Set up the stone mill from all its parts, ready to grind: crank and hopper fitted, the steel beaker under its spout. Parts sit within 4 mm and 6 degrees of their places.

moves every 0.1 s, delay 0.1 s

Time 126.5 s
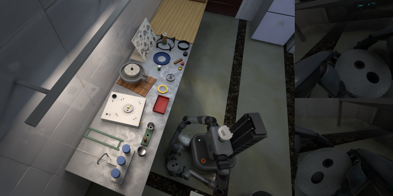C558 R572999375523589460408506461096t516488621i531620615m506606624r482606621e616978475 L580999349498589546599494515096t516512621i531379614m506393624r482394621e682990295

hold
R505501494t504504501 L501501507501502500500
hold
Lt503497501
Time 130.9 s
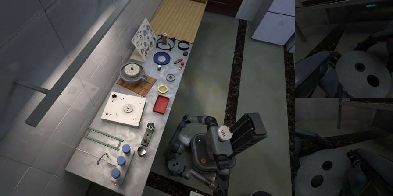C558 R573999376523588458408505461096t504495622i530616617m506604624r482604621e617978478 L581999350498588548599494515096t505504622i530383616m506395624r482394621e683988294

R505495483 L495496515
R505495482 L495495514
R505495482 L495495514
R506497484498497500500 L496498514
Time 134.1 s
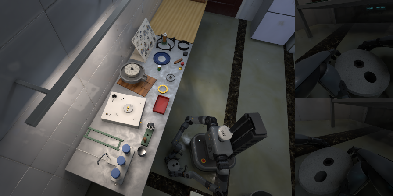C558 R576999376518586452404504472096t516463606i532630606m506631607r480631604e626986479 L583999351490586550596496527096t517537606i532370606m506369607r480369604e679984288

Rt501501501i500499501m500499501r500499501 Lt500499501i500502501m500501501r500501501
R500500499t500506505i499493506m500493506r501493506 L499500501t500494505i499507506m500506506r501507506
Rt500510509i499488510m500488510r501488510 Lt500490509i499512510m500512510r501512510
R499500499500501500500t500511509m500488510r501488510 L499500501500499500500t500489509i499511509m500512510r501512510e496498498
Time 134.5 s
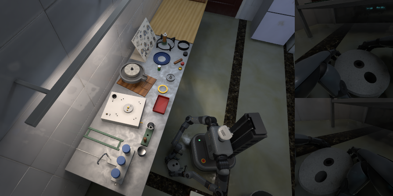C558 R576999376518586452404504472096t517468611i531625611m506625613r480625609e626986478 L583999351490586550596496527096t517532610i531375611m506374613r480375609e678984288

R499500498t500511507i500496504m500488509r501488509 L499500501t500489507m500513509r501512509e494497497
R501501498500501500500t500510505i500503497m500488508r501488508 L500500502500499500500t500490505i500498498m500513508r501513508
R501501498t500504502m500487506r501487506 L500500503t500496502m500513506r501514506
Rt501493496m500487503r501486503 Lt501506496m500513503r501514503
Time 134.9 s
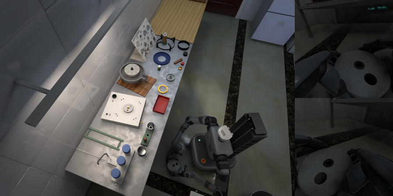C558 R576999376517586452404504474096t516478617i531624611m506611623r482610620e627987478 L582999351489586549596496529096t516523617i531376612m506389623r482391620e677983288

Rt501493496i500498502m500499500r500501499 Lt501506496i500503502m500500499r500498499
Rt500497499i500495504m500499500 Lt500502499i500506504m500501500
R502500499t499503501i500493504m500498500 Lt500495502i499508504m500501500
Rt500507503i500494503m500496501 Li500507504m500503501
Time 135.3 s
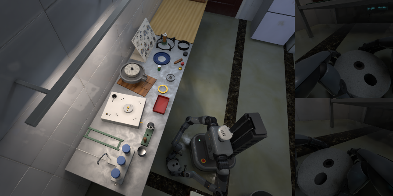C558 R575999375516586452403504474096t517475616i531622613m506610623r482610619e627987478 L582999351488586549596496529096t517525616i531379614m506390623r482390619e677984288

R502500498i500494503m500495501 L501500503t500494503i500507504m500504501r500501501e496498498
R502500497t500506503i500494504m500495502r500499501 L501500504t500495503i500508505m500505502r500502501e495498498
Rt500505502i500493504m500495502r500498501 L501500504501501500500t500495502m500505502r500503501
R503500497499499500500m500495502 Lr500502501
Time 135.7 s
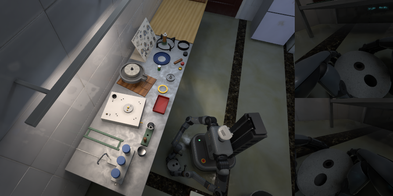C558 R575999375516586452403504475096t516480619i531620615m506609624r482610620e627987477 L582999351488586549595497530096t516521619i531380615m506391624r482391620e676983287

L501501504
hold
R500500500500500500500t501502501 L500500500500500500500
hold
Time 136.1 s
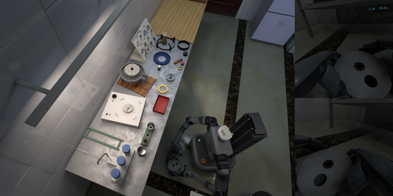C558 R575999375516586451403504475096t516482619i530619615m506607625r482609620e627987478 L581999351487586549595497530096t516519619i530382616m506393624r482392621e677983288

Rt502508502i499491505m500492500r500497501 Lt501491502i499510505m500508501r500503500
Rr501495501 Lt502490503r500505500
Rt502508502
Rt501510503i499491505m500493501 Lt502490503i499510505
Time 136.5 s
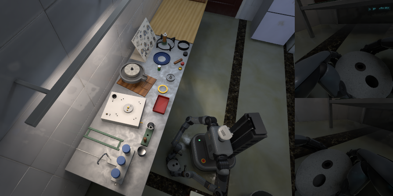C558 R574999376515586451403503475096t516484619i530617617m506605624r482604621e627987478 L582999350487586549595497530096t516517619i530383618m506396625r482397621e677983288

Rt501520504i499485506m500490501 Lt502479505i499516506m500509501e494497497
Rt502528505i499480507m500487501r500499500 Lt502471505i499520507m500512501e490494495
Rt503528504i499481506 L500500504t503471504i499520506e489494495
R503500494499500500500t504529504i499478507m500486500r500497500 L499499507501500500500t506470504i499521507m500512500r500503500e493499499
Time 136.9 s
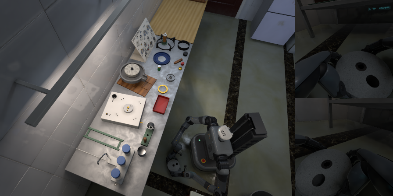C558 R574999376516586452403504475096t514488621i530615618m506601624r482603621e627987478 L582999350488586549595497530096t513513621i530386619m506399625r482397621e674981285

R504499490498501499500t505529504i499479507r500497500 L498499511502499500500t507471504i498522507e497504503
R504498488t506529504i499479507 L497498513t508471504i498521507e498506505
R504498486498500500500t504530504i499479507 L497498514503500501500t505470504i498522507m500511500e499506506
R505498485497500500500 L497498515e499507506
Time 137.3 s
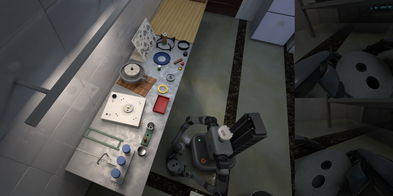C558 R574999376515586451403505478096t511487621i530614619m506600624r483601621e628987478 L581999350487586549594496533096t510513621i530387620m506400625r483400621e673981285

R505498484 L497497516e498507506
R506498484 L497497517502501502500e498507506
R506498483 L496497517
R505498483497498501500 L496497517502502502500
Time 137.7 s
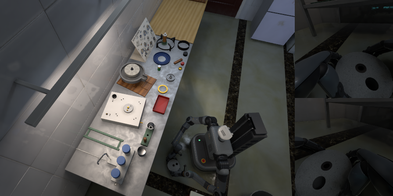C558 R574999376515586450402506480096t508488621i530613620m506601624r483600621e628988478 L581999350487586550594495534096t506512620i530387620m506399625r483400621e673981285

hold
hold
hold
hold
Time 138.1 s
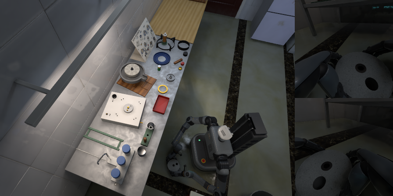C558 R574999376515585450402506480096t506488621i530614620m506601624r483600621e629988478 L581999350486585550594495535096t505511621i530386620m506399624r483400621e673981285

R506496484 L497495517502502502500
R508493484497498500500 L498493518503502501500e494502502
R507491483497498499500 L497491518e492500501
R506489483 L497489518503503502500
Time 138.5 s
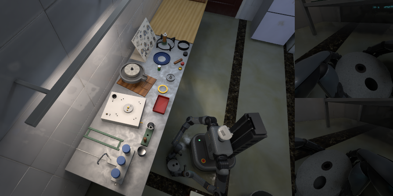C558 R575999376516585450402507481096t505490621i530615619m506603624r483600621e629988478 L582999351487585551593493535096t504509621i530386619m506398624r483400621e672980284

R506487483496497500500 L496487518503503502500
R506485482 L496485517
R505482481 L496483517
R505481482 L496481517
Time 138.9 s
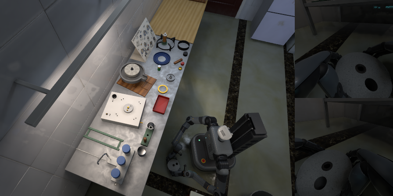C558 R575999376517585449402508481096t504491621i530615619m506603624r483600621e629988479 L582999351487585551593493536096t503509621i530386619m506397624r483400621e672979284

R505479482 L496480517
R506477482 L496478517
R506476482 L496477517
R505476482 L496477517
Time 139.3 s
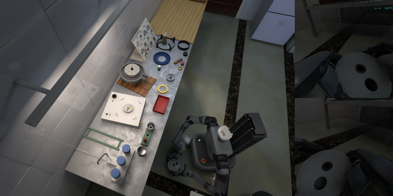C558 R575999376517585449402508481096t503491621i530615619m506603624r483600621e628987480 L582999351487585551593493536096t503509621i530386619m506397624r483400621e672976282

R506478482 L496479517
R506480483 L496481517
hold
R506487482 L496488516
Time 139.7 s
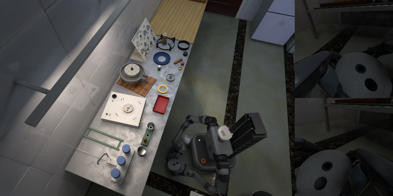C558 R575999376517585449402508481096t503491621i530615619m506603624r483600621e628986482 L582999351487585551593493536096t503509621i530386619m506397624r483400621e672974280

hold
hold
R506488482497497500500 L496489517503503502500
R506488482497498500500 L496489517503502501500e491501501
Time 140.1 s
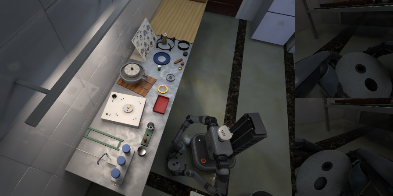C558 R575999376517585449402508481096t503491621i530615619m506603624r483600621e628986481 L582999351487585551593493536096t503509621i530386619m506397624r483400621e672974280

R506488481 L496489517e489500500
R506488481497498501500 L496489517502502502500e490500501
hold
hold
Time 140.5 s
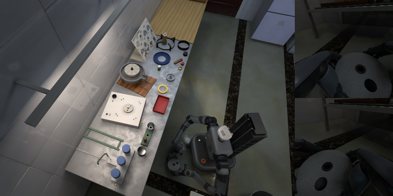C558 R575999375516585449402508483096t502492620i530615619m506603624r483600621e629986481 L582999351486585551592492538096t501508620i530386619m506397624r483400621e670973280

R506489482
hold
hold
B502500494
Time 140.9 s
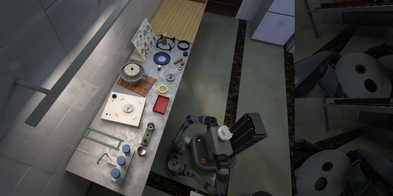C558 R575999375516585449402508483096t502492620i530615619m506603624r483600621e628986481 L582999351486585551592492538096t501508620i530386619m506397624r483400621e670973280

B505500487
B505500486
hold
hold
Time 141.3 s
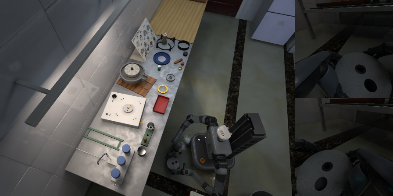C558 R573999379514585449401508486096t502492620i530615619m506603624r483600621e630986483 L578999355488585552594492535096t501508620i530386619m506397624r483400621e665973280

hold
hold
hold
hold
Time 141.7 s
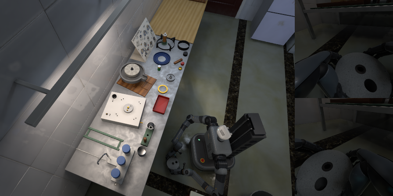C558 R573999379515585449401508486096t502492620i530615619m506603624r483600621e629986483 L579999354488585552593492535096t501508620i530386619m506397624r483400621e665973280

R505487482 L497488518
R505484482e497498493 L497486518e494500503
R505480482e497494493 L497482518e494496503
R506477481e497490493 L497478517e495492503
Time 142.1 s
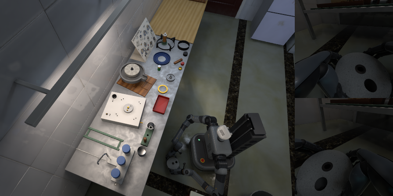C558 R573999379515585449401508485096t502492620i530615619m506603624r483600621e629985483 L579999354488585552593492535096t501508620i530386619m506397624r483400621e665971280

R506475481e497488493 L497476517e495489503
R505471482e497485493 L497473517e495487503
R505468482e497482494 L497470518e494484503
R506466482e497480494 L497467518e494482502
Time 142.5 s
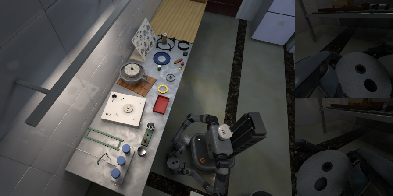C558 R573999379515585449401508486096t501492620i530615619m506603624r483600621e629978483 L579999354488585552593492535096t501508620i530386619m506397624r483400621e665964280

R506463482e496480495 L497464518e494480501
R506463482e496480495 L497464517e494481501
R505466481e496481493 L496468517e494483502
R506470481e497482492 L497471517e494484503
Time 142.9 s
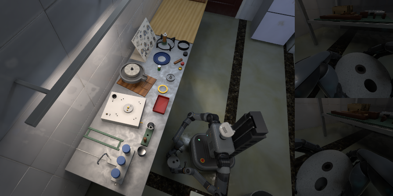C558 R573999379515585449401508486096t502492620i530615619m506603624r483600621e629968483 L579999354488585552593492535096t501508620i530386619m506397624r483400621e665954280

R506468482e497481493 L497469518e494483503
R506467482e497481494 L497468518e495482503
R506467482e496481493 L497468517e495482503
R506469481e497481493 L498471517e495483503
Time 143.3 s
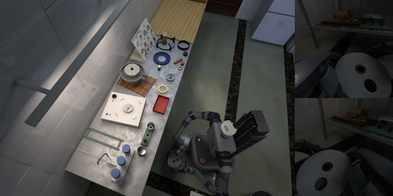C558 R573999379515585449401508486096t502492620i530615619m506603624r483600621e629959483 L579999354488585552593492535096t501508620i530386619m506397624r483400621e665945280

R506468481e497481493 L497470517e494483503
R506467482e497481494 L497468518e494482502
R506467482e496481494 L497468518e494483502
R506469482e496482493 L498470517e495484503
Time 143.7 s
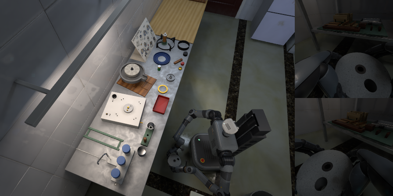C558 R572999379515585449401508486096t501492620i530615619m506603624r483600621e629950483 L578999354488585552593492535096t501508620i530386619m506397624r483400621e665936280

R506469481e497482493 L498471517e495484503
R506469482e497482493 L497470518e494484503
R506469482e497482493 L497470518e494484503
R506469482e497482493 L498470518e495484503
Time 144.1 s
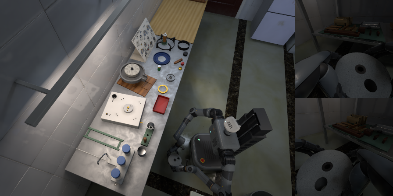C558 R572999379515585449401508486096t501492620i530615619m506603624r483600621e629941483 L578999354488585552593492535096t501508620i530386619m506397624r483400621e665928280

R506467481e496481494 L498468517e495482502
R506468482e496482493 L497470517e494483503
R506468482e497481493 L497469518e494483503
R507468482e497481493 L498470518e495483503
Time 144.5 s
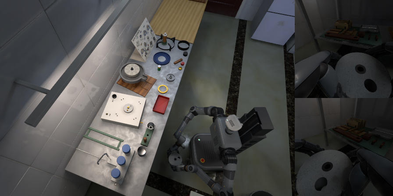C558 R572998379515585449401508486096t501492620i530615619m506603624r483600621e629933483 L578996354488585552593492535096t501508620i530386619m506397624r483400621e665919280

R507468481e497481493 L498469517e495483503
R507468481e497481493 L498469517e494482502
R506468482e497481493 L497469518e494483503
R506467482e496481494 L497468518e494483503
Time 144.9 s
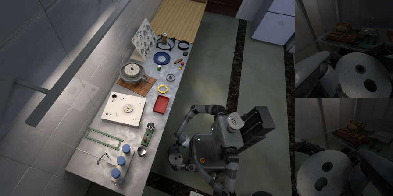C558 R572989379515585449401508486096t501492620i530615619m506603624r483600621e629923483 L578987354488585552593492535096t501508620i530386619m506397624r483400621e665909280

R506468482e496481494 L498469518e494483503
R506468482e497481493 L498469517e494483503
R507467482e497481493 L498469517e495482503
R507467482e497481493 L498469517e495482503
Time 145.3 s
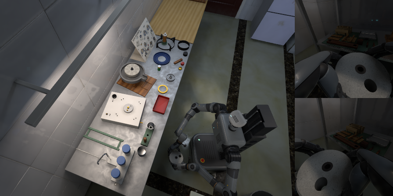C558 R572979379515585449401508486096t501492620i530615619m506603624r483600621e629914483 L578978354488585552593492535096t501508620i530386619m506397624r483400621e665900280

R506467482e496480493 L498468517e494482502
R506468482e496481493 L497469517e494483503
R506467482e496481493 L497469518e494483503
R507468482e497481493 L498469518e494483503
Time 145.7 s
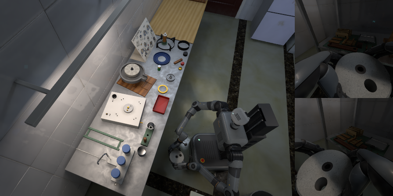C558 R572970379515585449401508486096t501492620i530615619m506603624r483600621e629905483 L578969354488585552593492535096t501508620i530386619m506397624r483400621e665891280

R507467482e497481493 L498468517e494482502
R507468482e497481493 L498469517e495483503
R506468482e496481493 L498470518e495483503
R507468482e496481493 L498470518e494483503
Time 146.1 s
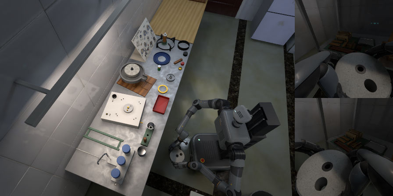C558 R572961379515585449401508486096t501492620i530615619m506603624r483600621e629896483 L578960354488585552593492535096t501508620i530386619m506397624r483400621e665882280

R507469482e497481493 L498471517e494483503
R507472481e497482492 L498474517e495485504
R507476481e497486491 L498478517e495489505
R506479482e497491493 L498480518e495493504
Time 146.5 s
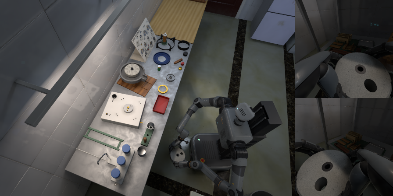C558 R572954379515585449401508486096t501492620i530615619m506603624r483600621e629888483 L578953354488585552593492535096t501508620i530386619m506397624r483400621e665874280

R506482482e497495494 L498483518e494497503
hold
hold
hold
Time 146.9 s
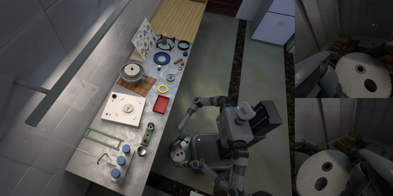C558 R572953379515585449401508486096t501492620i530615619m506603624r483600621e630886483 L578952354488585552593492535096t501508620i530386619m506397624r483400621e665873280

hold
hold
R507485482 L498487518
R507482482e497496494 L498483518e494497503
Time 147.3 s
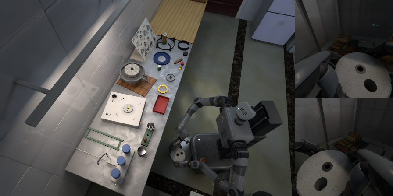C558 R572953379515585449401508486096t501492620i530615619m506603624r483600621e630886483 L578951354488585552593492535096t501508620i530386619m506397624r483400621e665873280

R507477482e497490493 L498479518e494493503
R507473482e497486493 L498475518e495489503
R507470482e497483493 L498472518e495486503
R506467482e496480494 L498468518e494482502
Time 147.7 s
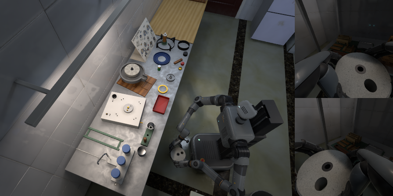C558 R572946379515585449401508486096t501492620i530615619m506603624r483600621e630880483 L578945354488585552593492535096t501508620i530386619m506397624r483400621e665867280

R506463482e496480494 L498464518e494480501
R507461482e496480495 L498463518e494479500
R507464482e496480494 L498466518e494481501
R507468482e496481493 L498469517e494483503
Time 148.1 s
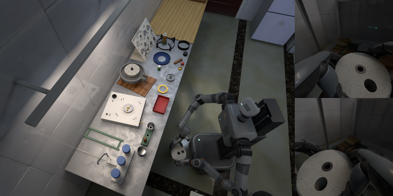C558 R572936379515585449401508486096t501492620i530615619m506603624r483600621e629871483 L578934354488585552593492535096t501508620i530386619m506397624r483400621e665857280

R507469482e496482493 L498470517e495483503
R507468482e496481493 L498469517e494483503
R507467482e496481493 L498468518e494482502
R507468482e497481493 L498469518e494483503
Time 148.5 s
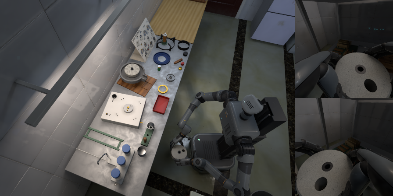C558 R572927379515585449401508486096t501492620i530615619m506603624r483600621e629862483 L578925354488585552593492535096t501508620i530386619m506397624r483400621e665848280

R507467482e497481493 L498469518e495482503
R507466482e497480493 L498468517e495482502
R507467482e496480493 L498468517e495482502
R507467482e496480493 L499468518e494482502
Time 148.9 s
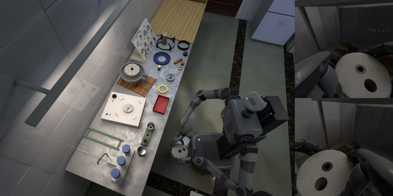C558 R572917379515585449401508486096t501492620i530615619m506603624r483600621e629852483 L578916354488585552593492535096t501508620i530386619m506397624r483400621e665838280

R507468482e497481493 L499469518e494483503
R507467482e497481493 L498469518e494482502
R507468482e497481493 L499470518e494483503
R507467482e496481493 L498469517e495482503
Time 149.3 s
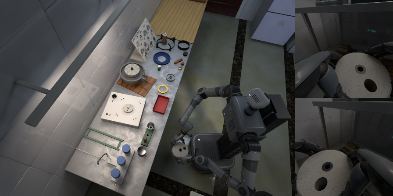C558 R572908379515585449401508486096t501492620i530615619m506603624r483600621e629843483 L578907354488585552593492535096t501508620i530386619m506397624r483400621e665829280

R508467482e496481494 L499468517e495482502
R507468482e496482493 L499470518e495483503
R507469482e497481493 L499470518e494484503
R507467482e497481493 L498469518e494482503
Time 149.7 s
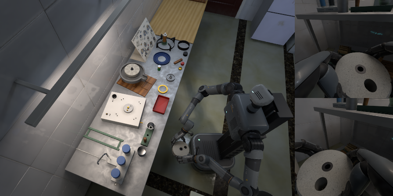C558 R572899379515585449401508486096t501492620i530615619m506603624r483600621e629834483 L578898354488585552593492535096t501508620i530386619m506397624r483400621e665820280

R507466482e496480494 L498468518e494482502
R508468482e496481493 L499470518e495483503
R508468482e497481493 L499470517e495483503
R508467482e497481493 L499469517e495482503
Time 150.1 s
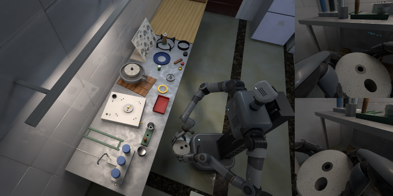C558 R572890379515585449401508486096t501492620i530615619m506603624r483600621e629825483 L578889354488585552593492535096t501508620i530386619m506397624r483400621e665811280

R507467482e497480493 L498468518e494482502
R507469482e497481493 L499470518e494483503
R508472482e497482492 L499474518e495485504
R508477482e497486492 L499479518e495489505
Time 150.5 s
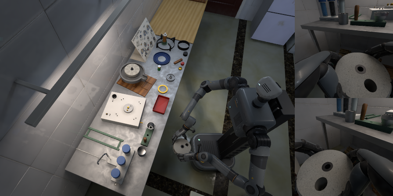C558 R572882379515585449401508486096t501492620i530615619m506603624r483600621e629816483 L578881354488585552593492535096t501508620i530386619m506397624r483400621e665803280

R508481482e497493492 L499483518e495495504
Re497499493
R507487482 L498488518
hold
